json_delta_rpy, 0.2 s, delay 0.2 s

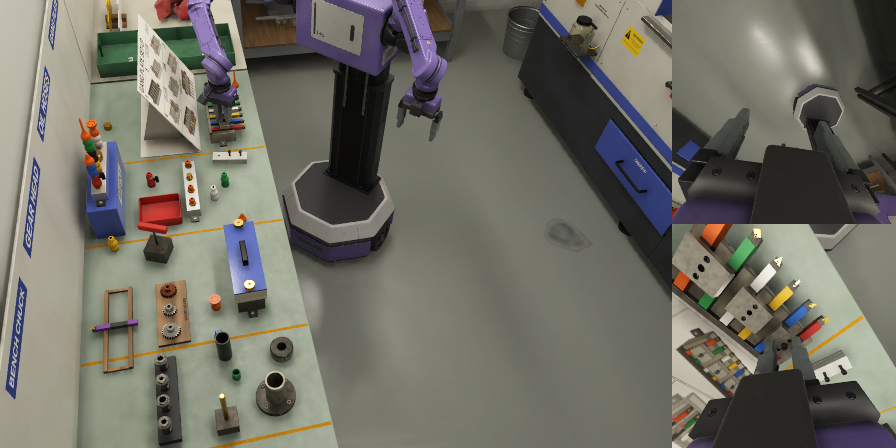R 514 -190 76, -1 0 -100, -23 97 0, 24. L 380 431 246, 0 0 -100, 0 -100 0, 94. Base. Camera 1646 858 1351, -57 -30 -76, -52 85 6

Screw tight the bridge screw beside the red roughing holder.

{"right": {"position": {"x": 0.1, "y": -0.4, "z": -0.2}, "rotation": {"roll": 0.0, "pitch": 0.0, "yaw": -24.6}, "grip": 0.00}}
